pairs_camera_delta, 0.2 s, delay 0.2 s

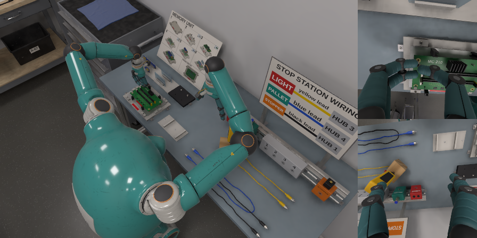R 140 -55 1215, 4 60 80, -61 -62 49, 126, tips 0 -75 146, 12 74 147, -12 74 147. L -212 -197 1602, 5 60 80, 67 58 -47, 0, tips 0 9 130, 12 -7 131, -12 -5 129. Base. Camera 1206, -4 -60 -80

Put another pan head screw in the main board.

R: position x=+0 y=+0 z=+0 | L: position x=+0 y=+1 z=+2 rotation rx=+0.1 ry=+0.0 rz=-0.1 thumb thumb_x=+0 thumb_y=-2 thumb_z=-1 index index_x=+0 index_y=+3 index_z=-1 middle middle_x=+0 middle_y=+0 middle_z=+0
